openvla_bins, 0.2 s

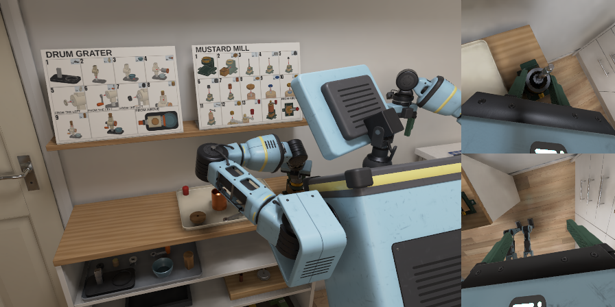R 631 -74 1144, 1 92 40, 97 -11 23, 110. L 269 96 1206, 21 48 85, 94 14 -32, 43. Base. Camera 674, -1 -92 -40

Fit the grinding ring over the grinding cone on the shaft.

128 128 128 128 128 128 255 128 129 128 126 129 128 176 128 128 128
